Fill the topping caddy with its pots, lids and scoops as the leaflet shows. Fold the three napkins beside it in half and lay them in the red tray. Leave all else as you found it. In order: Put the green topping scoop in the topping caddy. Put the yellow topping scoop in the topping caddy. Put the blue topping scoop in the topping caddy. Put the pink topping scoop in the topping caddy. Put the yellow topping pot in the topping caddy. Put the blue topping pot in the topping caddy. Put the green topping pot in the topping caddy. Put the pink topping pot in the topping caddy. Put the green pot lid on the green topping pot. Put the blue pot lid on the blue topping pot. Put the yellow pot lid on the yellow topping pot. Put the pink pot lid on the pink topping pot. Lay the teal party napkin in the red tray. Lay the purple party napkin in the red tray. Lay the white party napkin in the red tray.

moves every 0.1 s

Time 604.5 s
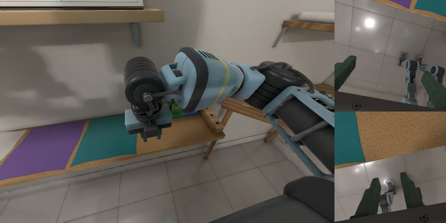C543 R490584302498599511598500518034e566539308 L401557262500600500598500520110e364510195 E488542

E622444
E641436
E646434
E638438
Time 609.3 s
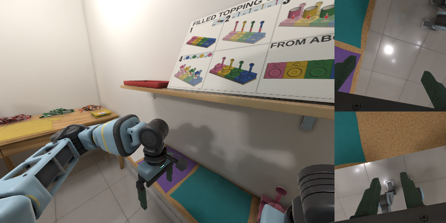C518 R553593277507599508572500430034e602549218 L491596321501600498434499424110e415556338 E543517

L504501499503506501500e508495502
L503500500502504501500
L501500500501503501500
L500501500
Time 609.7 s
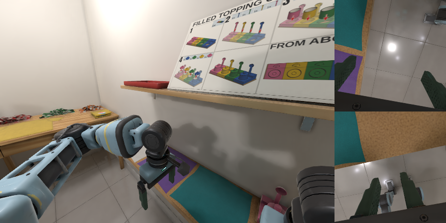C518 R553594277507599508572500430034e602550218 L492597321500600500430500429110e418555339 E543517

hold
hold
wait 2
R500500499 L501500499 B500501500
R501500498 L502500498 B500503500
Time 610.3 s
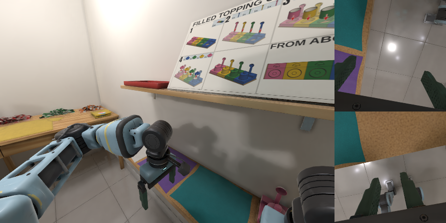C518 R553594277507599508572500430034e603550217 L493597321500600500430500428110e418555339 E543517

R503500497 L502500497 B501504500
R503500496 L502500496 B501505500
R504500495 L504500494 B501507499
R505500494 L505500493 B501508499
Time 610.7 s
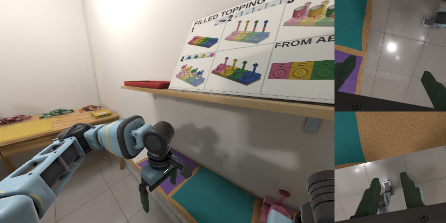C518 R555594275507599508572500430034e604550215 L494597319500600500430500428110e420556339 E543517

R506500493 L505500493 B501509499
R507500492 L507500492 B501511500
R507500491 L508500491 B502512500
R507500490 L507500491 B502513499
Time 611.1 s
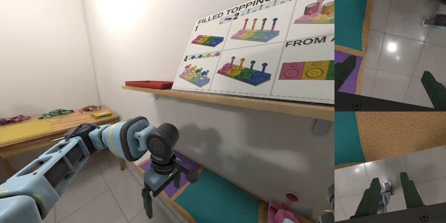C518 R558594272507599508572500430034e606550212 L497597316500600500430500428110e424556340 E543517

R508500490 L508500490 B502513499
R509500489 L508500488 B502514499
R510500489 L509500488500499500500 B502515499
R510500489 L509500488e515495502 B502516499
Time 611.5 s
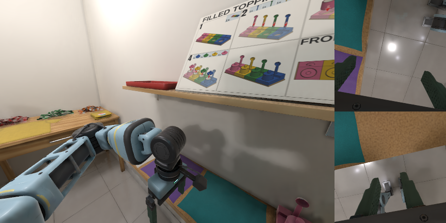C518 R561594267507599508572500430034e609551206 L500596311500600500431500428110e430556341 E543517

R509500488 L510500488 B502516499
R510500487 L510500487 B502516499
R511500487 L510500487 B502517499
R511501487500499500500 L510500487 B502517499
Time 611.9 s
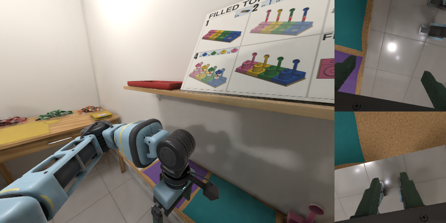C518 R566593262507599508572500430034e611551200 L504596305500600500431500428110e437554342 E543517

R510500488 L510500487 B502517499
R511500488 L510500487 B502516499
R511500487 L510500487 B502516499
R510500488 L510500487 B502516499
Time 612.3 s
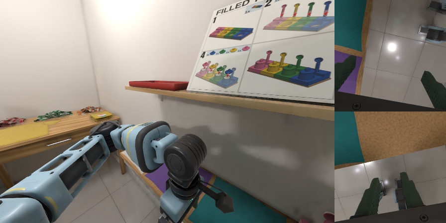C518 R571593255507599508572501431034e614552191 L509596299500600500431500428110e445554341 E543517

R509500489 L509500488 B502516499
R509500489e503496484 L509500489500499500500 B502515499
R509500489e503497484 L509500489 B502515499
R509500489 L508500489 B502514499
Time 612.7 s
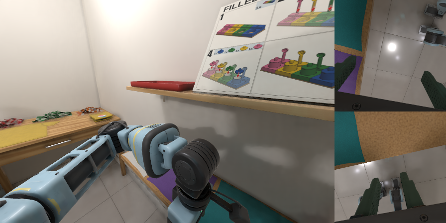C518 R574593251507599508572500431034e615551185 L513596294500600500432500427110e452554341 E543517

R508500490 L507500490 B502513500
R507500492 L507500491 B502511500
R507500492500499500500 L507500492 B502510499
R506500493 L506500493 B501509499
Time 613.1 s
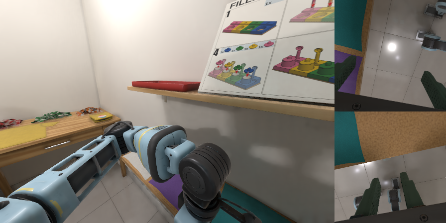C518 R578593247507599508573501431034e616552179 L516596290500600500431500427110e458554340 E543517

R505500494 L505500494 B501508499
R504500495 L504500495 B501507500
R504500496 L504500496 B501506500
R503500497 L503500497 B500504500
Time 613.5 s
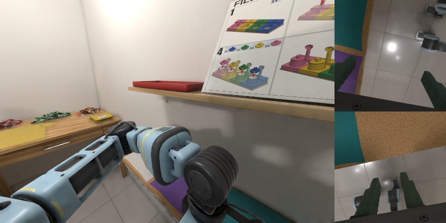C518 R579593245507599508573500432034e616552176 L517596288500600500431500427110e461553339 E543517

B500502500
R501500499
hold
hold
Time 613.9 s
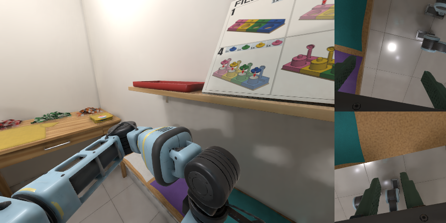C518 R580593245507599508573500432034e616552176 L518596288500600500431500427110e461553339 E543517

hold
E499500
E486510
E459530
E425555
E395577
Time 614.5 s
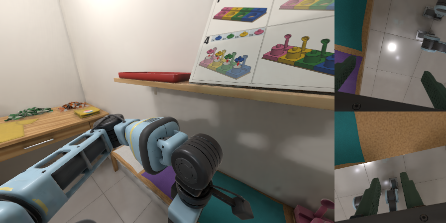C523 R576591256506599509581500442034e622550192 L509594290500600500442500419110e446551333 E535523

E379589
E380588
E400573
E434548
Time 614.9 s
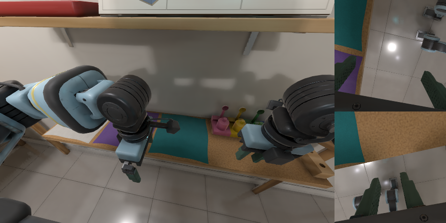C544 R554583291501599511599500487034e624542257 L478585290500600500487500401110e402543298 E507544

hold
hold
hold
hold
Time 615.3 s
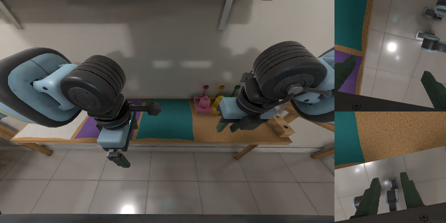C549 R546581298500599511600500499034e619540272 L471584288500600500499500400110e395541287 E500549

hold
hold
R499501502500503500510 L500501503500500500460
R497501504500506500500 L500502507500500500460
R495502506499509501500 L500503511500500500460
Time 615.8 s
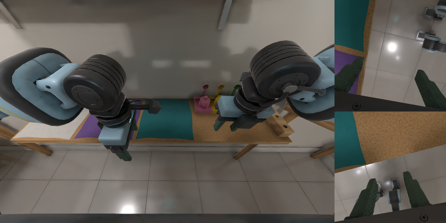C549 R545581299500599511600501493044e619540273 L471584290500600500499500400080e395542287 E500549

R493503508499511501500 L500503515500500500460
R492504510499514501500 L500504519500500500471
R491505512499517501500 L500504521
R490505513498518501500 L500505522
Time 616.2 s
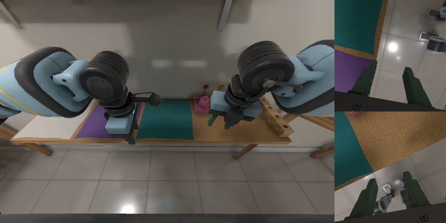C549 R542583303501600509597502474044e615541276 L471586297500600500499500400044e395543288 E500549

R490505512498518501500 L500505522
R490505512499518501500 L500505522
R490505512499518501500 L500505522
R490504512499517501500 L500505522
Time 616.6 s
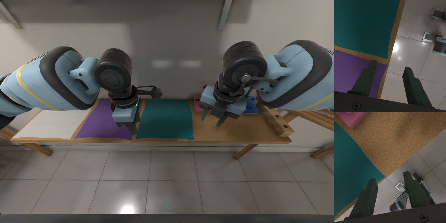C549 R537585309502600506585502447044e609542281 L471588307500600500499500400044e397545289 E500549

R490504513499517501500 L500505522
R490505513499518501500 L500505522e504499502
R490505512499518501500 L500505522
R490504512499518501500 L500504523
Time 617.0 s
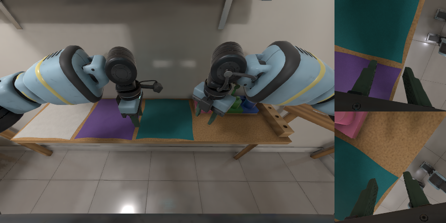C549 R533588314502600504568501426044e604543284 L471591317500600500499500400044e399545290 E500549

R490504512499517501500e488499507 L500505522
R490505513499517501500e487499507 L500506522
R489505513499518501500 L500506522
R489506513499518502500 L500508521
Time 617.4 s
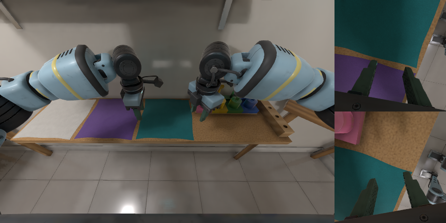C549 R529589319502600502549501413044e598543287 L471593325499600500499500400044e403546291 E500549

R491508514499518501500 L500511519
R492511515499517501500 L500514517
R493514516499517501500 L500516515
R495521518500517501500 L500519512
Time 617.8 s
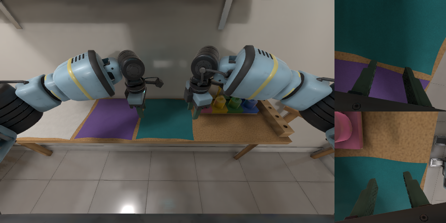C549 R525595327500600500521500402044e593546289 L472599333500600500499500400044e406549292 E500549

R497526521500516500500 L500520510
R499527519500513500500 L500518508
R500523516501511500500 L500515507
R500518512501508500500 L501511505e502502500
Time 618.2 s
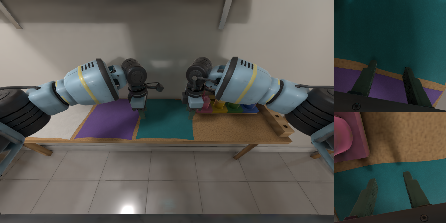C549 R525606334500600500502500400044e589551291 L472607336499600500499500400044e408552293 E500549

R500513509500506500500 L501508504
R500507504
hold
R500500500
hold
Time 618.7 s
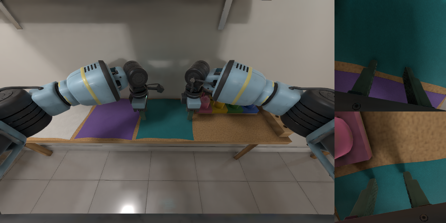C549 R525608336500600499499499400044e588553291 L472608337499600500499500400044e409553293 E500549

L499501500
R500503500 L499504501
R500507500 L500507502
R500509500 L501508501
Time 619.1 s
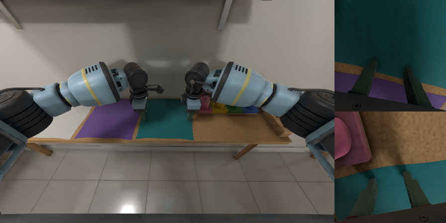C549 R525610336501600499499499400044e588553291 L472610338499600500499500400044e409553293 E500549

R500507500 L500507500
R500505500 L500506500
R500504500 L500504500
R500503500 L500504500
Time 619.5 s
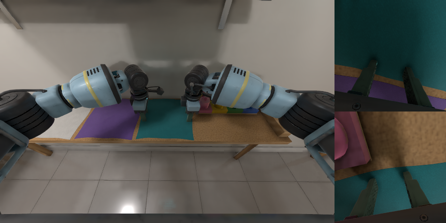C549 R525612336500600500499500400044e588555291 L472612338499600500499500400044e409555293 E500549

R500504500
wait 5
R500503500
hold
hold
hold
R500503500500500500497 L500503500500500499497
R500504500
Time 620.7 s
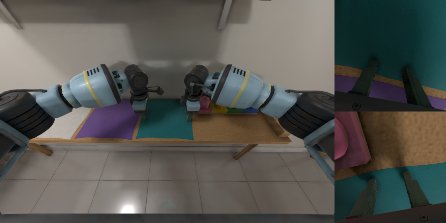C549 R525612336501600499499499400041e587555291 L472612338500600500499500400041e409555293 E500549

R500504501500500500497 L500504500500500500497
hold
R500503500501500501497 L500504500500500500497
hold
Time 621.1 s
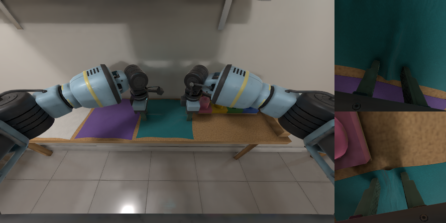C549 R525612336500600500499500400035e588555291 L472612338500600500499500400036e409555293 E500549

R500504500500500500497 L500503500500500500497
hold
R501504501500500500497 L500504501500500500497
hold
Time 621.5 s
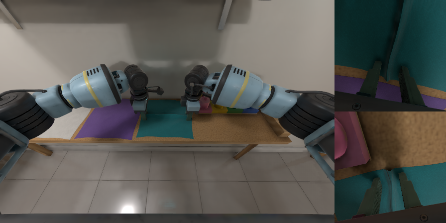C549 R525612336500600500499500400030e588555291 L472612338500600500499500400030e409555293 E500549

R500503501500500500497 L500504500500500500497
hold
R500504501500500500497 L500504500500500500497
hold
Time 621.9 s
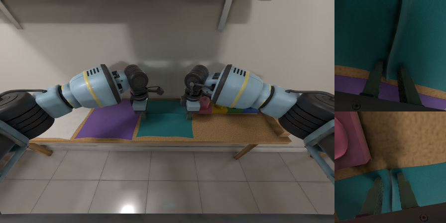C549 R525612336500600500499500400024e587555291 L472612338500600500499500400025e409555293 E500549

R501503500500500500497 L500504501500500500497
hold
R501504500500500500497 L500504500500500500497
hold
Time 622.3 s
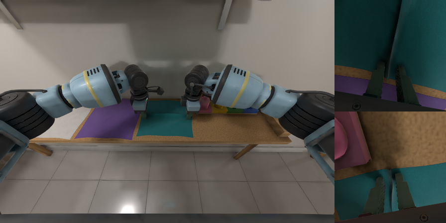C549 R525612336500600500499500400019e588555291 L472612338500600500499500400020e409555293 E500549

R500504501500500500497 L499503500500500500497
hold
R500504500500500500497 L500504501500500500497
hold
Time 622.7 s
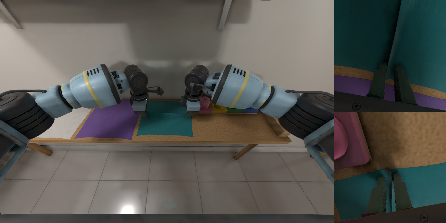C549 R525612336500600500499500400014e588555291 L472612338500600500499500400014e409555293 E500549

R501503500500500500497 L500504500500500500497
hold
R500504501500500500497 L499504500500500500497
hold
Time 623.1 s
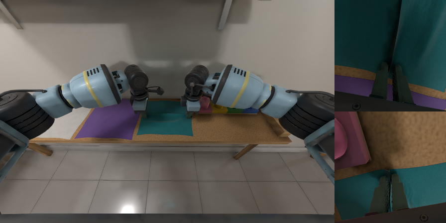C549 R525612336500600500499500400007e588555291 L472612338500600500499500400009e409555293 E500549

R501504501500500500497 L500503500499500500497
hold
L500504500500500500497
hold
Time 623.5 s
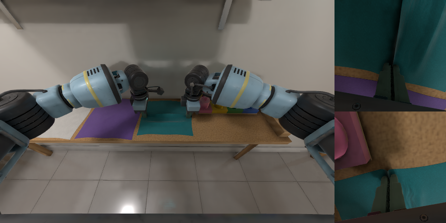C549 R525612336500600500499500400002e588555291 L472612338500600500499500400002e409555293 E500549

R500503500
hold
R500504500
L499504500499500500507
hold
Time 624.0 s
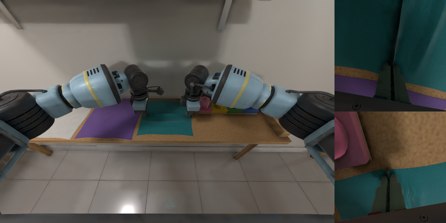C549 R525612336500600500499500400002e588555291 L472612338500600500499500400002e409555293 E500549

L500503500
L500504500500500500500
hold
hold
R501503500
hold
R500504500
L499503500
hold
hold
L500504500
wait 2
R500500500500500500497 L500501500500500500492
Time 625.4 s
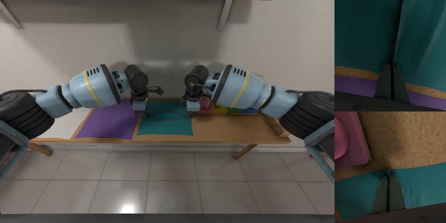C549 R525612336500600500499500400002e588555291 L472612338500600500499500400002e409555293 E500549

R500496500 L500497500
R501491500 L499491499
R501485500 L500485499
R500481499 L500481499
